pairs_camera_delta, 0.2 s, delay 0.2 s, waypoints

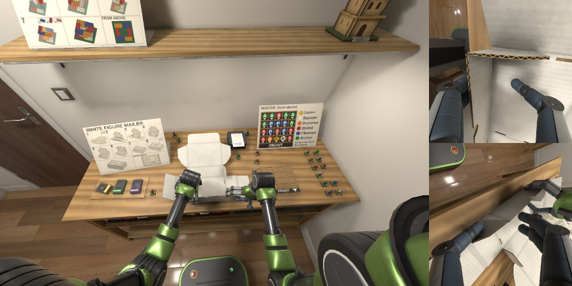R 95 278 842, -70 37 61, -70 -55 -47, 60, tips 0 -39 146, 12 38 147, -12 38 146. L -105 295 890, 2 81 59, -7 -59 81, 40, tips 0 27 143, 12 -31 147, -12 -31 147. Base. Head -5 50. Camera 894, 0 -65 -76

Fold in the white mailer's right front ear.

R: position x=-16 y=-26 z=+18 rotation rx=-0.2 ry=-5.8 rz=-7.1 grip=+1 thumb thumb_x=+0 thumb_y=+0 thumb_z=+0 index index_x=+0 index_y=+0 index_z=+0 middle middle_x=+0 middle_y=+0 middle_z=+0 | L: position x=+0 y=+6 z=+2 rotation rx=-0.7 ry=+0.1 rz=+0.0 grip=+4 thumb thumb_x=+0 thumb_y=+5 thumb_z=+2 index index_x=+0 index_y=+3 index_z=-1 middle middle_x=+0 middle_y=+3 middle_z=-1 | base forward=+0 left=+0 turn_left=+0.0
